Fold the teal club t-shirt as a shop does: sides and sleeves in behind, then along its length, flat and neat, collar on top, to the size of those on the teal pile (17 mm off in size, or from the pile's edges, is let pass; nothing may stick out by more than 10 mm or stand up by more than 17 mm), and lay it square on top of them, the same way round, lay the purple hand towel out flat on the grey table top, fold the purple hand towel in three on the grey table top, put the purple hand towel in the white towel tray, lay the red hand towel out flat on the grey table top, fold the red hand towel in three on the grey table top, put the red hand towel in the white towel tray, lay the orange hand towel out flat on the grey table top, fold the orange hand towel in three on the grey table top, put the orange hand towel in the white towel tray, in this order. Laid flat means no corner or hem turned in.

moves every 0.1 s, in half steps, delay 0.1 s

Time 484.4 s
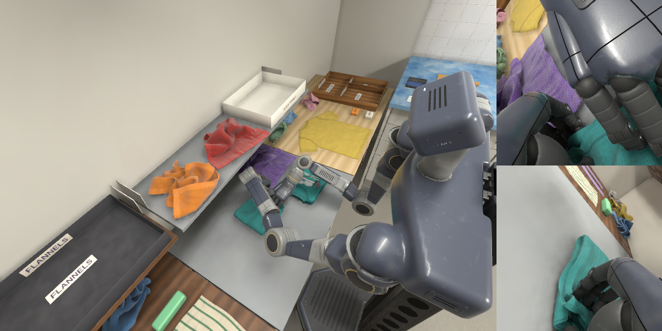C544 R518734423470595498438479424022t515534621i521570625m504573624r488572622l472574609e607713406 L498734442482598501437489423018t515465622i521435624m504431624r488432622l472429609e513684352

R502502498496500502500t501509498i500491499m500494500r500495500l500495500 L502502494498500500500t501494499m500505500r500504500l500504500
R502502498496500502500m500495500r500495500l500495500 L500502494498500502500t500500501r500505500l500505500
R502502496t501503500m500496500r500496500l500496500 L500502494498500502500t500504502i500500501
R502502496498500502500t500499501r500496500l500496500 L500502494t500505502r500503500l500503500
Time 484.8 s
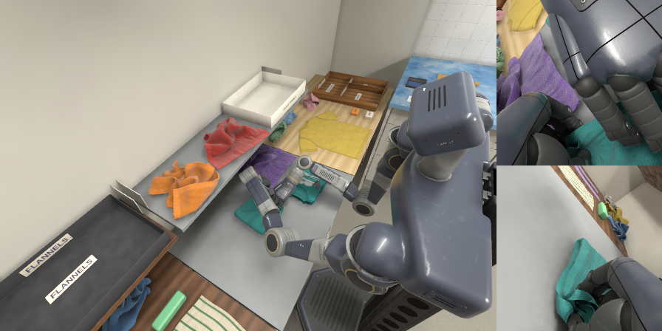C544 R517734422468595496439476425010t516540620i521565624m504566624r488566622l472568609e607713406 L498734442481598500437488423011t515462622i521437624m504435624r488437622l472435609e513684352

Rt500497502i500497500r500496500l500496500 L498502494498500500500t500505502r500503500l500503500
Rt500495502i500499500m500499501 Lt500505501
Rt500496502r500497500l501498500 Lt500505501i500499500
Rt500496501l501498500 Lt500505501r500501500
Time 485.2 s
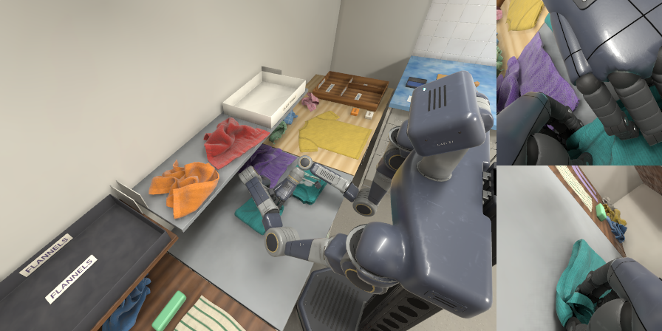C544 R517734422467594495439475425014t515536623i521564625m504565625r488562622l472564609e608713406 L498734442481598499437488423014t515465622i521437625m504435624r488440622l472438609e513684352

Rl500498500 Lt500504502m500500501
Rt500496501i500500501r500499500
hold
Ll500501500
R500504500r500499500 Lm500501500r500501500
hold
Rt500497501
hold
Rl500499500
